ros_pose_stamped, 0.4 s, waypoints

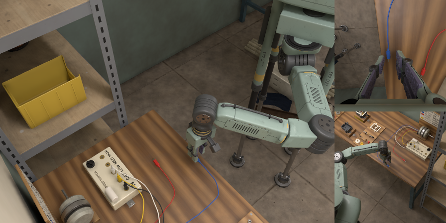R 690 -184 63, -1 -7 -100, 90 -43 3, 28. Camera 1270 64 1042, -54 -34 -77, -49 87 -4
pose: {position: {x: 0.6902, y: -0.1844, z: 0.0629}, orientation: {x: 0.846, y: 0.532, z: -0.021, w: 0.028}}
gripper: {position: 0.0283}

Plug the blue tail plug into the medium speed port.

pose: {position: {x: 0.6892, y: -0.1768, z: 0.0205}, orientation: {x: 0.841, y: 0.539, z: -0.036, w: 0.024}}
